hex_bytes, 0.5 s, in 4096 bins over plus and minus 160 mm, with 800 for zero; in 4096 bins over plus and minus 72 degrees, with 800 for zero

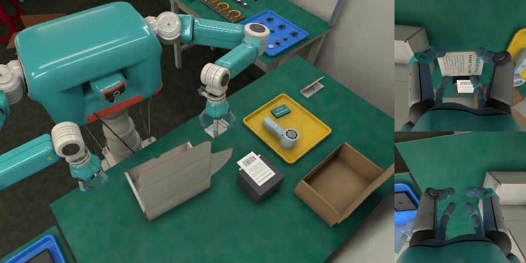R -316 800 390, 4 100 -4, 97 -4 -23, 31, tips 0 -22 123, 22 0 123, 0 22 123, -22 0 123. L 75 805 607, 9 99 -14, 16 12 98, 73, tips 0 45 123, 43 0 123, 0 -41 123, -38 0 123. Base. Camera 941, 0 81 59, 100 0 0

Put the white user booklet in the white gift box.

800800800800800800C07800800800800800800800800800800800800D4B4607CB8477C987F8A9800800800800800800800800800800800800800800800
